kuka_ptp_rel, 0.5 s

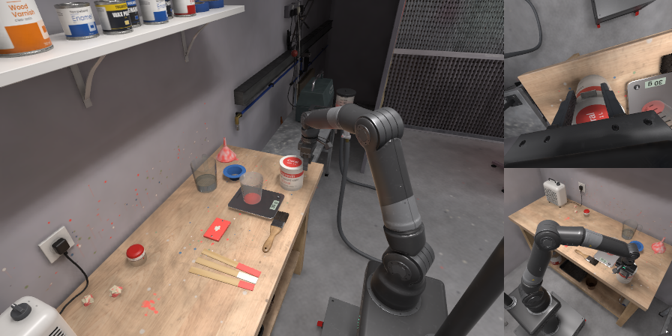R joints 22 22 -25 96 10 64 -49, 468 -371 133, 0 0 -100, 1 100 0, 48. Camera 244 702 876, 35 -74 -58, -91 -40 -3

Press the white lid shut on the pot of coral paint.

PTP_REL {A1 -0.77, A2 2.98, A3 0.91, A4 -8.39, A5 0.47, A6 5.44, A7 2.79}
